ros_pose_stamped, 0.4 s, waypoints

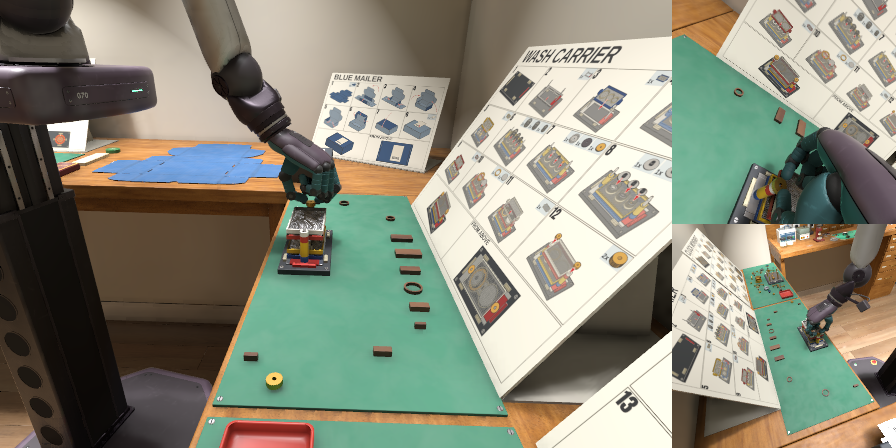R 503 55 951, 0 0 -100, 99 12 0, 3, tips 15 34 107, 19 59 109, 7 44 72, -10 41 65, -22 40 58. Base. Camera 690 -547 1186, -21 89 -39, 97 24 3
pose: {position: {x: 0.5032, y: 0.0547, z: 0.9507}, orientation: {x: -0.663, y: -0.749, z: 0.001, w: 0.002}}
gripper: {position: 0.0031}
thumb: {thumb_x: 0.0152, thumb_y: 0.0336, thumb_z: 0.1071}
index: {index_x: 0.0189, index_y: 0.0590, index_z: 0.1088}
middle: {middle_x: 0.0066, middle_y: 0.0444, middle_z: 0.0723}
ring: {ring_x: -0.0098, ring_y: 0.0408, ring_z: 0.0646}
little: {little_x: -0.0217, little_y: 0.0396, little_z: 0.0580}
base: {forward: 0.0000, left: 0.0000, turn_left: 0.000}

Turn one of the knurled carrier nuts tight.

pose: {position: {x: 0.5027, y: 0.0553, z: 0.9503}, orientation: {x: -0.664, y: -0.748, z: 0.001, w: -0.002}}
gripper: {position: 0.0071}
thumb: {thumb_x: 0.0191, thumb_y: 0.0302, thumb_z: 0.1061}
index: {index_x: 0.0173, index_y: 0.0637, index_z: 0.1085}
middle: {middle_x: 0.0066, middle_y: 0.0444, middle_z: 0.0724}
ring: {ring_x: -0.0098, ring_y: 0.0408, ring_z: 0.0638}
little: {little_x: -0.0215, little_y: 0.0396, little_z: 0.0580}
base: {forward: 0.0004, left: -0.0001, turn_left: 0.000}
